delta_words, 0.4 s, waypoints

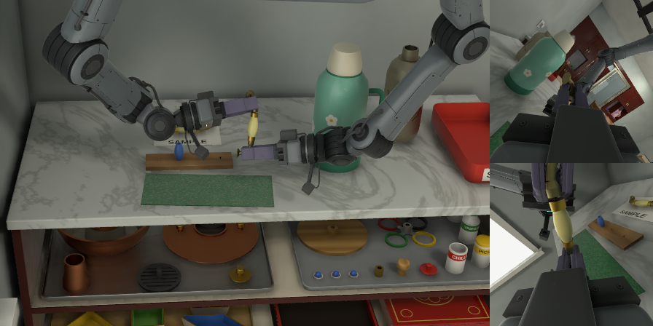R 37 935 1570, -98 17 11, 16 36 92, 7. L 42 833 1610, 97 -16 19, 5 -63 -78, 13. Base. Camera 1043, 2 52 85, 100 -3 0

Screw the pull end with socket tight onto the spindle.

R up 1 ccw 1 close 7 L left 1 up 3 away 1 cw 1 close 13 B500500500
